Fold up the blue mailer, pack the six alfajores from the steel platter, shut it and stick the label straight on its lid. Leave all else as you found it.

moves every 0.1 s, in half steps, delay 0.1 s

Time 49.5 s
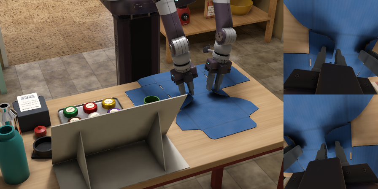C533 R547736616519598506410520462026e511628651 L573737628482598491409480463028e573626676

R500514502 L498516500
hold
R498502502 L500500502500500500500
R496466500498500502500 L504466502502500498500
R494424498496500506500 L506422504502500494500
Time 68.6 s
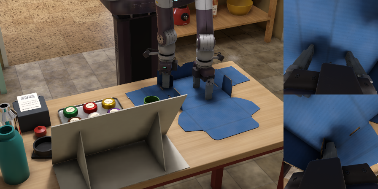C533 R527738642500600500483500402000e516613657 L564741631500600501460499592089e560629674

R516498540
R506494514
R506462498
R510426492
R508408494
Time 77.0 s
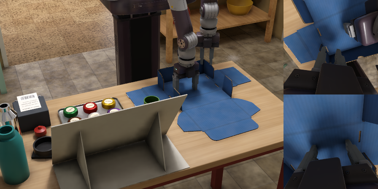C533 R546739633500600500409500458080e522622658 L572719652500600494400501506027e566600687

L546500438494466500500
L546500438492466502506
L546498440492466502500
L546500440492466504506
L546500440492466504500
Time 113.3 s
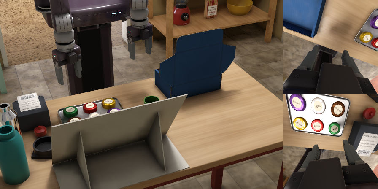C533 R433706592499600501428500431067e425586620 L496702635501600501421501439067e494581664

R520558422498464498500 L432542436498474502500
R520558422498464498500 L434542436498474502500
R520554428496468500500 L434540438496474502500
R512532456496480500500 L434540440496476502500
R504508486 L434540440498476502500
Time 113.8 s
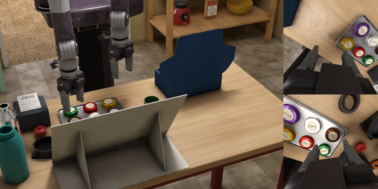C533 R438720574500600501451501413067e427604609 L478714617501600501438501422067e482595652

L434540440498474502500
L438538444498476502500
L462524464498486502500
L486506486
hold
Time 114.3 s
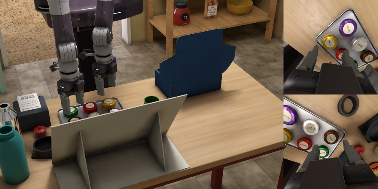C533 R438720573500600500451500413067e427604609 L466722606501600501451501413067e475608646

hold
hold
hold
R502498500
R504498500
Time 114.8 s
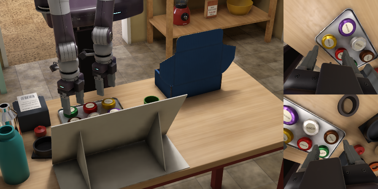C533 R438720573500600500451500413067e427604609 L466722606500600500451500413067e475607646

hold
hold
hold
R498534502 L506534506
R494568502 L510568508
R496568502 L510568508
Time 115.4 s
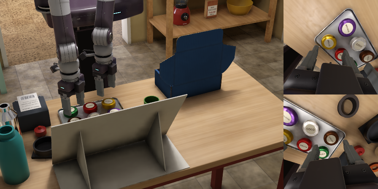C533 R438725573500600500451500413067e428610607 L467727607500600500451501413067e475613644

R498550502500500500497 L504550504
R500538504 L500538504
R500532504 L500534504
R500518504 L502520502
hold
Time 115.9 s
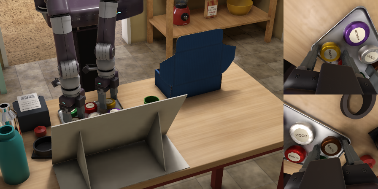C533 R437738573500600500451500413064e428619605 L468739607500600501451501413067e475622642

R502498502
R502498502498500500497 L500498504498498500497
hold
R500498502500500500497 L500498502500500500497
hold
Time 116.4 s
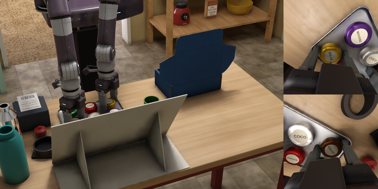C533 R437738573500600500451500413059e428619605 L468740607500600500452500413061e475622643

R500498502500500500497 L502498502500500500497
hold
R502498502500500500497 L500498502500500500497
hold
L500498502500500500497
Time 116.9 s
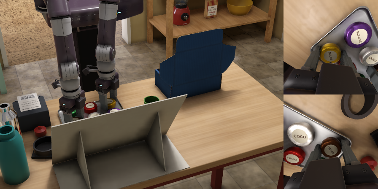C533 R437738573500600500451500413056e428619605 L468740607500600500451500413056e475622642

R500498502500500500497
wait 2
L502498502500500500497
hold
R502486502 L500488502
R502466502 L500468502
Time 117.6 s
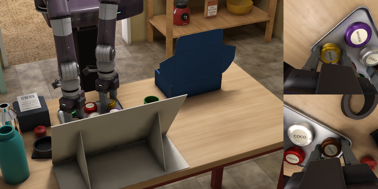C533 R437737573500600500451500413055e428619605 L468739607500600500451501413055e475621643

R500446502 L500446504
R500432504 L502432504
R500424504 L502426504
R502418502 L500418502
R498422518500508500500 L516424516500506500500
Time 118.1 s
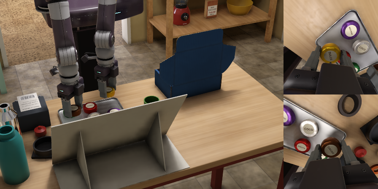C533 R437720573500600500451500413055e427603609 L468721607500600500451500413055e476606647

R492434552500522500500 L542442540500516500500
R488442576500532500500 L560458560500522500500
R488444584502534500500 L566462568502526500500
R488446584502534500500 L568462566502526498500
R486448584502536502500 L568462564502526498500
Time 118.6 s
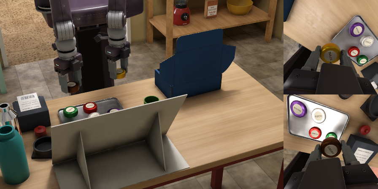C533 R434704591501600499430500429055e424584622 L482709621500600499435499424055e485590656

R486448582502536502500 L566464564502524498500
R486448582502536500500 L566464566502524498500
R486448582502536500500 L566462566500526498500
R486448584502534500500 L566462566502526498500
R488458566502528500500 L566462566502524498500
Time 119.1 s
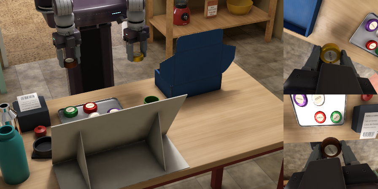C533 R431690612500600499410500456055e421569639 L500699638500600499419499442055e496578669

R494480534 L566462566502524498500
L568464564502526498500
L568464564502526498500
L550472550502520498500
L524486526
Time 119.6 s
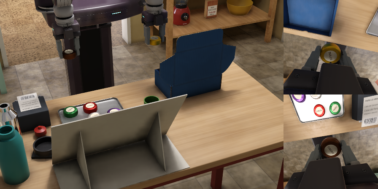C533 R430688616500600500408500461055e420567643 L516690653499600499408499461055e504570683

hold
L500498502
hold
B500503500
B499513501
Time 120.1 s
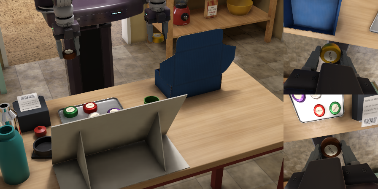C533 R430688616500600500408500461055e420567643 L517689654500600500408500461055e505569684

B498526501
B497539502
B496550502
B495557503
B495561503
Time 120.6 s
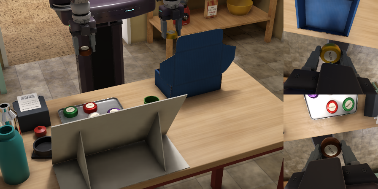C533 R451688627500600500408500461055e440567653 L537689665500600500408500461055e525569695

B495561503
B495557503
B495551503
B496543502
B498530501
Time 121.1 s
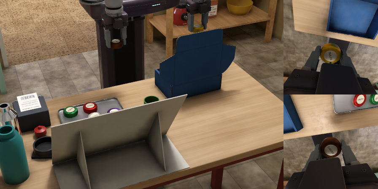C533 R478687641500600500408500460055e467567667 L564689680500600500409500460055e550569709

B499516501
hold
hold
hold
hold
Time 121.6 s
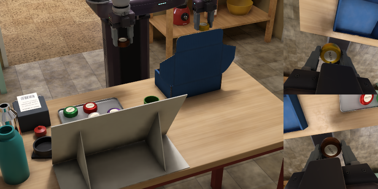C533 R481688642500600500409500460055e470567668 L566689681500600500409500460055e554569711

hold
hold
hold
hold
R544514504496500498500 L478522462488500494500
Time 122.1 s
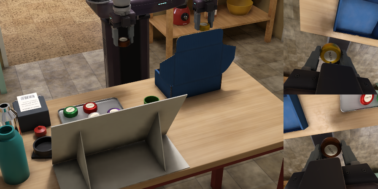C533 R481688642500600500409500460055e470567668 L567689681500600500409500459055e554569711

R594530510494500498500 L460546424478500490500
R616538512494500498500 L452554408472500488500
R616538510494500496500 L454550414472500490500
R614538512494498494500 L464528448480500496500
R604534514494498494500 L484506486
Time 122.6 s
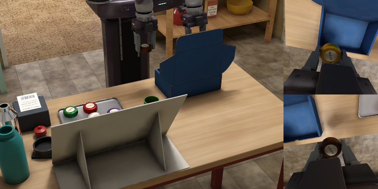C533 R510697644501600494409499460055e490576667 L557701662509598481409501459055e546582704

R566520512496500494500 L496498500
R524506506498500496500
hold
hold
hold
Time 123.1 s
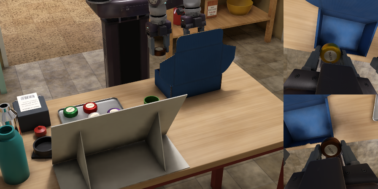C533 R518700645503600492409500459055e496579668 L557701662509597479409500459055e546582704

R500498502
hold
L498498504
hold
hold
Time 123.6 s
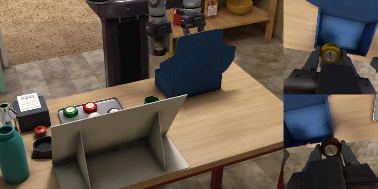C533 R518700645503600492409500459055e496579668 L557701662509597479409500459055e546582704

hold
L514524468
L530548434
L534558420
L532558424500502498500
L526564446
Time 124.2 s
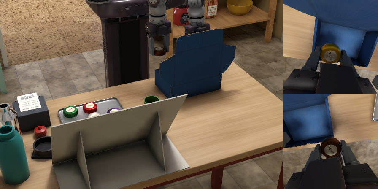C533 R518700645503600492409500459055e496579668 L562712649509598480409500459055e552594688

L516570468
L506574486
L502572496
L504560498
L508546498
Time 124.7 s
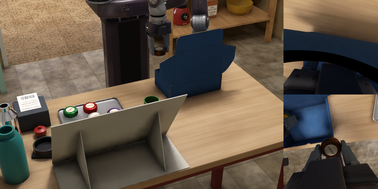C533 R518700645504600492409500459055e496579668 L566732642509598480408500460055e554613682

L510538498
L510530498498500500507
L506518500
hold
hold
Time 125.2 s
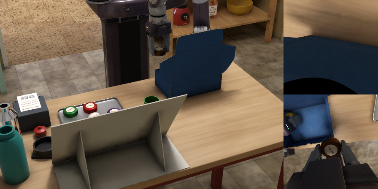C533 R518700645503600492409500459055e496579668 L568740642509598480408500460062e556620681

L498494502
L498480502
L496462502
L492442502
L490430504
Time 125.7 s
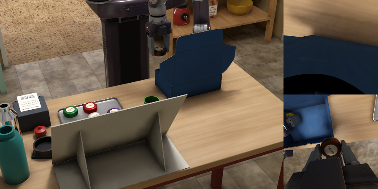C533 R518700645503600492409500459055e496579668 L567734642509597479408500460062e555612682

L490422504
R504502498 L494420508
R532520480 L526426520
R562540460e522524486 L556430530e542426506
R580552452e520538484 L552420526e534420512
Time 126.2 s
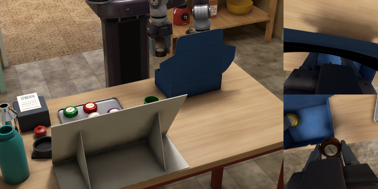C533 R523703642503600492409500459055e500585666 L570714644509597479408500460062e558592685

R578556452 L530404514e510418532
R560564462 L510392506
R540572476498502498500 L500396504
R520576490 L496436504
R506574496 L498478502
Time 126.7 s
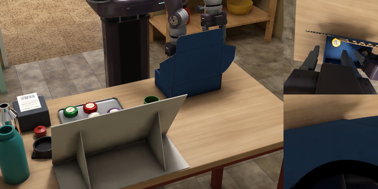C533 R539721631503600493408500460055e510606659 L576689647509597478408500460062e557574696

R496566498
R492554496
R490544498 L498498502
R490534498498500498506
R492520500
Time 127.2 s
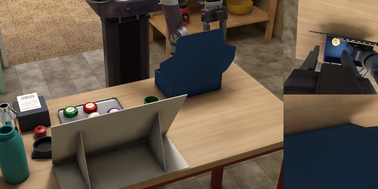C533 R538737630503600492408500460056e512618656 L576688647509597479408500460062e557574696

R496506500500500500500
hold
hold
L498498502
R500494502
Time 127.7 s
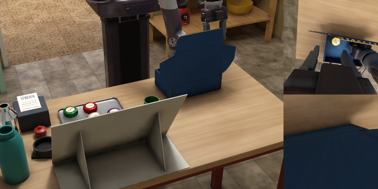C533 R538738630503600492408500460061e512619656 L576688647509597479408500460062e557574696

R500480502
R500462502
R502444502
R504430504
R506422506
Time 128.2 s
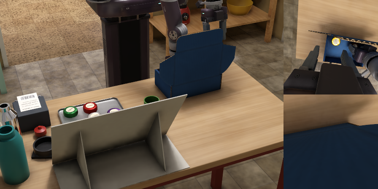C533 R538727630504600492408500460061e511609658 L576688647509597479408500460062e557574696

R504416506 L498492504
R490410506 L496466514502500500500
R470408506502500502503 L492444526504500502500
R436426510 L488460538506500502500
R408446514504500502500 L486490548508500504503
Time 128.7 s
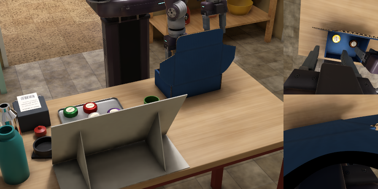C533 R532705632503600492408500460064e502590663 L575680652508598482408500460062e555569703

R396462516506500502500 L484510554510500504500
R394466514506500504500 L484514556510500504500
R394466516 L484518560512500504500
R394464518504500504500 L486518562512500504500
R394466518506500504503 L486516562510500504500
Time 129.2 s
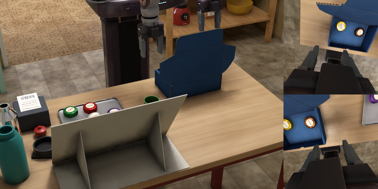C533 R505695637502600496409501460064e485576665 L571685667504600491408500460065e555568706

R392466516 L484518562510500504503
R392466516504502504500 L484518562512500504500
R402468516504502504500 L486516556512500504500
R440480512504500504500 L490510536
R476492506 L496502514502500502500
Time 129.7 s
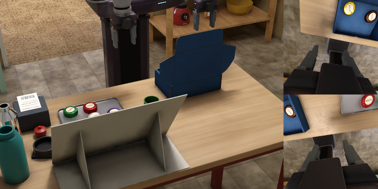C533 R480688641501600500408501460067e469568669 L567689681501600500408500460068e555568708

hold
hold
hold
hold
hold
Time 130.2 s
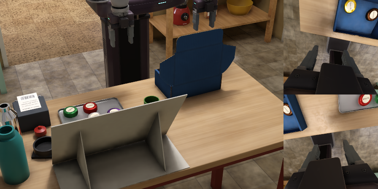C533 R480687641500600500408500460067e469568669 L567689681500600500408500460068e556568708

R498498502
hold
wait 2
B501493499
B503480498
B505466497
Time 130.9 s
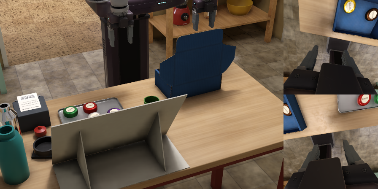C533 R478687640499600500408499460067e465568667 L565689680499600500408499460068e552568705

B506454496
B507445495
B508441494
B508440494
B507444494
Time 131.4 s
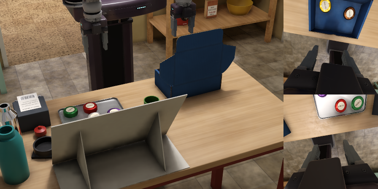C533 R449688624500600500408500462067e439568653 L538689662500600500407500462068e527568689

R502498504 B506449495
B505459496
B504473497
B502487498
hold
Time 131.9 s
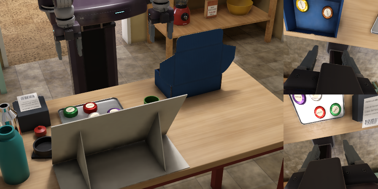C533 R431688614501600500407501463067e422568644 L520689652500600500407500463068e510568679

hold
hold
hold
hold
hold
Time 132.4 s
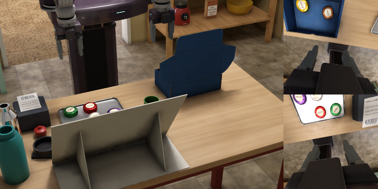C533 R432688615500600500407500463067e422568644 L521689652500600500407500463068e510568679

hold
hold
R500530480500520500500 L474516468500512500500
R498562456500540500500 L448534432500522500500
R496576444500546500500 L436542414500526500500
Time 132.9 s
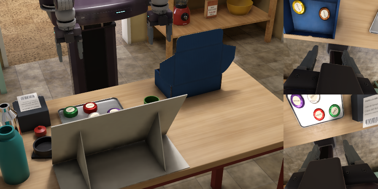C533 R432694611500600500403500477067e423573636 L516693646500600500404500471068e508571672

R496574444498546500500 L436542414500528500500
R496572448498548500500 L436542418498528502500
R498572452498548500500 L436540422498528502500
R498572452498548500500 L438540420498528502500
R498568452498544500500 L436540418498528502500
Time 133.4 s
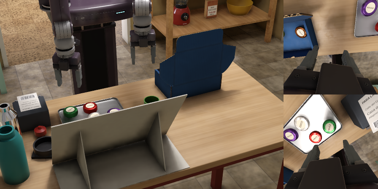C533 R431714596500600501402500521067e425592619 L499704623500600501400500496068e498585655

R498542470498528500500 L438540418498526502500
L438542418498526500500
L438540420496528500500
L438540422496528502500
R502498502 L438542418498528502500
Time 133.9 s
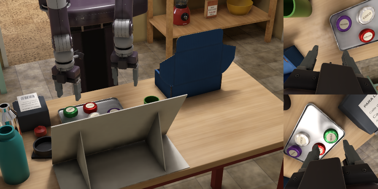C533 R430720592500600500406500533067e425597615 L482716601501600501402500521068e487603643

L442538424498526502500
L464524452498516502500
hold
L498498502
hold
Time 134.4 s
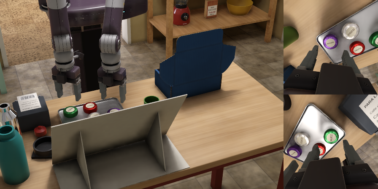C533 R431720591500600500405500533067e425597615 L475721590500600501405500532068e483615639

L500498502
hold
L502500500
R502498502 L502500500
R502498502
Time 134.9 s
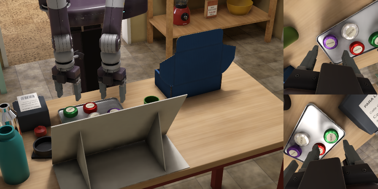C533 R431720591500600500405500533067e425597615 L475722589500600500405500532068e483615639

hold
hold
R498534502 L504534500
R496568502 L506566498
R496568502 L504568500
R500548502 L502550500498500500497
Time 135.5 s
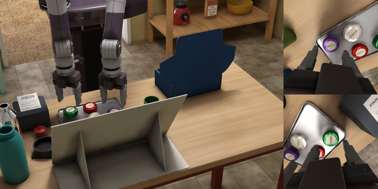C533 R430729591500600501406500533067e426607611 L475731589500600501405499532068e483625637

R500536504 L502538502
R500532506 L502532504
R500518504 L500518502
L500506502
hold
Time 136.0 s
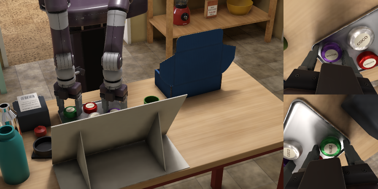C533 R430738591500600500405500533067e426613609 L475739589500600500405500533065e483631637

R502498502498500500497 L502498504500500500497
L502498502
R500500502500500500497 L502498502500500500497
L500500502
R500498502500500500497 L500500502500500500497
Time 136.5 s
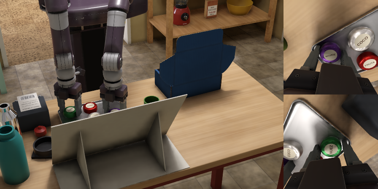C533 R430738591500600500405500533061e426613609 L475739589500600500405500533059e483632637

hold
R502498504500500500497 L502498504500500500497
hold
R502498502500500500497
L500498502500500500497
